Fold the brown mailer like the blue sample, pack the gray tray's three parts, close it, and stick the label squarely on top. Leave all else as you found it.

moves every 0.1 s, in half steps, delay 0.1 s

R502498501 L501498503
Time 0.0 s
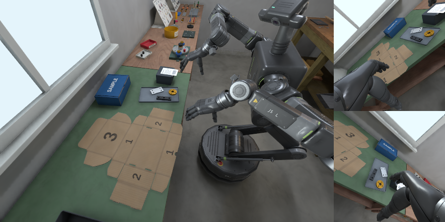C548 R536620436500600500404500529096t515488623i521606624m504606625r487607622l472604602e579571506 L538629358500600500596500471096t515512623i521394624m504394625r487393622l472396602e612586291

R504492502 L502492501e506488501
R504476502e504482495 L504476502e510466502
R504456502499500502500e509470495 L504456500499500502500e511448501
R504444500e511458494 L504444502e507440499
R504444502e514456493 L504444502e502444496
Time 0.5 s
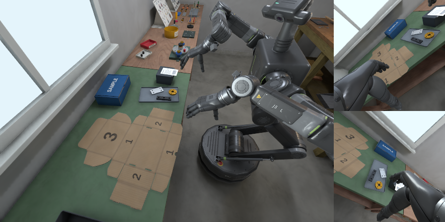C548 R536613436499600500404499529096t515488623i521606624m504606625r487607622l472604602e581565506 L539621358499600500596501471096t515512623i521394624m504394625r487393622l472396602e613577291

R501454503e511458494 L501454503e497452497
R499460502e509462495 L499458502e497456497
R499464502e507464494 L498462504e497456497
R498468504e507466494 L498466504e497456497
R498480504e504472495 L498478504e496460498
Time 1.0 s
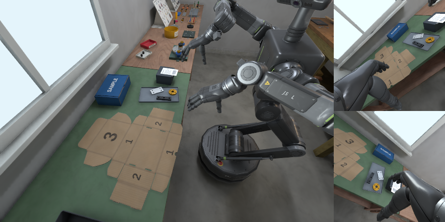C548 R536603435499600500404500529096t515488623i521606624m504606625r487607622l472604602e583557505 L539612358500600500596500471096t515512623i521394624m504394625r487393622l472396602e612568290

Re499488497 L499492502e500478500
L499500502501500498500e500492500
R501500503501500498500
hold
hold
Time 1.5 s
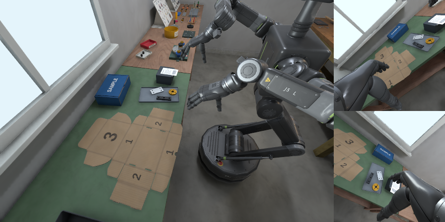C548 R536602436500600500404500529096t515488623i521606624m504606625r487607622l472604602e583554505 L538610358500600500596500471096t515512623i521394624m504394625r487393622l472396602e612563290

B500501501
B501508506
R500498500 B504520516
B506533527
B507541534
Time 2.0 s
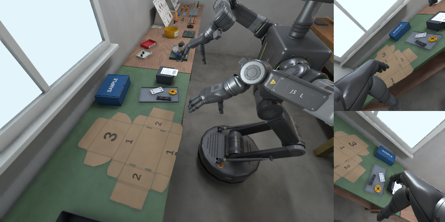C548 R532601425500600500403500525096t515488623i521606624m504606625r487607622l472604602e576554495 L538610348500600500597500475096t515512623i521394624m504394625r487393622l472396602e614563282

B507545537
L501498498 B506543535
B505536529
B504525520
B502510509
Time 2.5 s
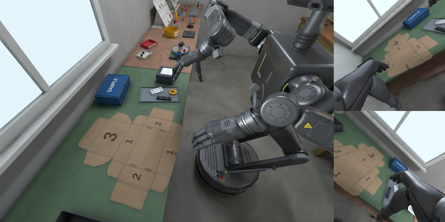C548 R523602391500600501401500514096t515488623i521606624m504606625r487607622l472604602e561554470 L538611315500600501599500486096t515512623i521394624m504394625r487393622l472396602e621563262

hold
R502498511
hold
hold
hold
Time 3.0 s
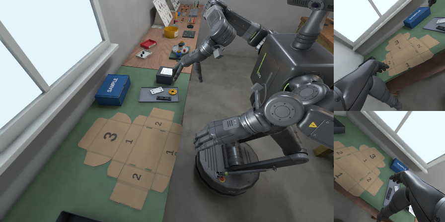C548 R523602392500600500401500513096t515488623i521606624m504606625r487607622l472604602e559554467 L539610316500600500599500487096t515512623i521394624m504394625r487393622l472396602e622563260

hold
hold
hold
hold
hold
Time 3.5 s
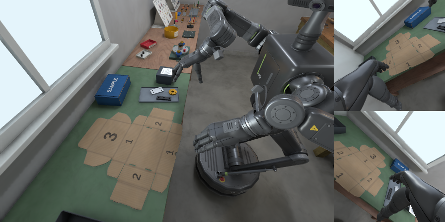C548 R523602391500600500401500513096t515488623i521606624m504606625r487607622l472604602e559554467 L539610315500600500599500487096t515512623i521394624m504394625r487393622l472396602e622563260

hold
L496496499
L487490498499500504500
L471482492499502509500e489516495
L454472483498502513500e481528492
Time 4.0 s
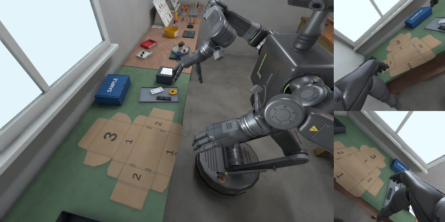C548 R523602391500600500401500513096t515488623i521606624m504606625r487607622l472604602e559554467 L537609314498600500599502487096t515512623i521394624m504394625r487393622l472396602e621563259

L439464473499502516500e470538491
L424458465499502519500e462544491
L416454457498500521500e454548493
L407450448497498522500e446558494
L401448442497496525500e438564499
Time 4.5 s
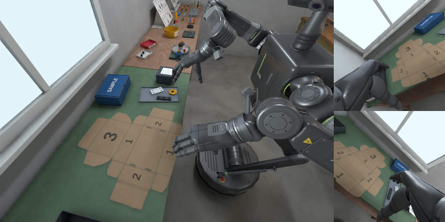C548 R523602391500600500401500513096t515488623i521606624m504606625r487607622l472604602e559554467 L516598304481598499597518486096t515512623i521394624m504394625r487393622l472396602e610576257

L399456435497496522500e431566506
L398466430498494518500
L398480430498492513500
L400496434499492509500
L404514442499494502500e411560541
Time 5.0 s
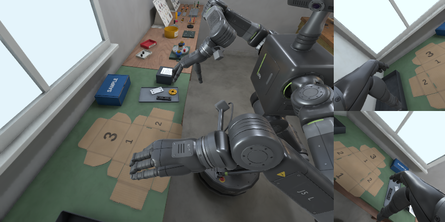C548 R523602391500600500401500513096t515488623i521606624m504606625r487607622l472604602e559554467 L491591288469595497595531490096t515512623i521394624m504394625r487393622l472396602e594590260

L407534451499496497500e407558550
L413552467501498491500e409552559
L421566485500500486500e415542563
L429576505498504482500e418534570
L440582524497508479500e426528573
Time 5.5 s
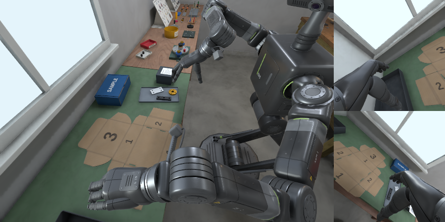C548 R523602391500600500401500513096t515488623i521606624m504606625r487607622l472604602e559554467 L467606279478598498597522491096t515512623i521394624m504394625r487393622l472396602e567605277

L448584540499512477500e432522575
L458582551499514477500e441516571
L468576558497514479500e449512567
L477566562498516482500e458508561
L487556559498516482500e464502556
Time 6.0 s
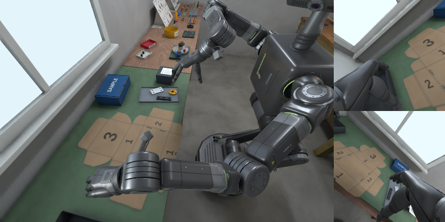C548 R523602391500600500401500513096t515488623i521606624m504606625r487607622l472604602e559554467 L458625289496600499598504480096t515512623i521394624m504394625r487393622l472396602e554608291

L492544550499514484500e471498546
L495532540498510489500e479498534
L498520528499506494500e487500523
L501508516499504497500
hold
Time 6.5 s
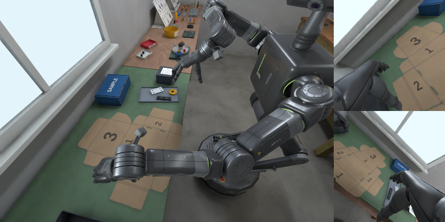C548 R523602391500600500401500513096t515488623i521606624m504606625r487607622l472604602e559554467 L456635299506600498595493471096t515512623i521394624m504394625r487393622l472396602e548609301

hold
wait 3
L503494502
L505492503
hold
hold
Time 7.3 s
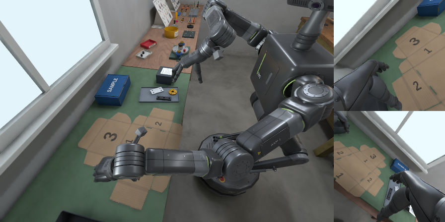C548 R523602391500600500401500513096t515488623i521606624m504606625r487607622l472604602e559554467 L456634300507600498595493470096t515512623i521394624m504394625r487393622l472396602e548609302

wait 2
R504500498497500498500
R508506491492500494500
R514512483484502489500e496512502
R521516473475504483500e495516504
R526518462467506477500e492522504
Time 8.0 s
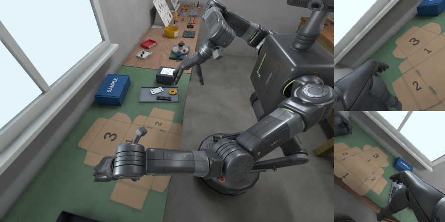C548 R525604388506600492401507514096t515488623i521606624m504606625r487607622l472604602e558555467 L456635300507600498595493470096t515512623i521394624m504394625r487393622l472396602e548609302

R533518452460506470500e490532508
R540516442453510463500e488538507
R545510434446514455500e489542509
R547496428439520448500e489546509
R546482425434524440500e491548513
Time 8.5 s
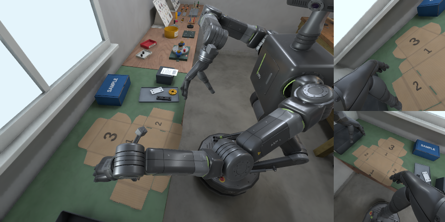C548 R536607369535578448413547512096t515488623i521606624m504606625r487607622l472604602e555565469 L456634300507600498595493470096t515512623i521394624m504394625r487393622l472396602e548609302

R541464426430530433500e491556513
R530442431427536423500e493562514
R516428441426540413500e494570515
R493412454423544404500e497574515
R463404472421548395500e502576518
